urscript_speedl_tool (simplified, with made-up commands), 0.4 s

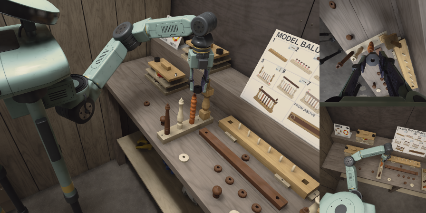R 149 537 828, 0 100 -1, 100 0 8, 32. Base. Camera 763, 0 61 79, 100 0 0

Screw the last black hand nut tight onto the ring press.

speedl(in_tool([0.230, -0.033, 0.038, -0.01, 0.01, -0.87]), a=5)
rq_move(255)
set_base([0.000, 0.000, 0.000])
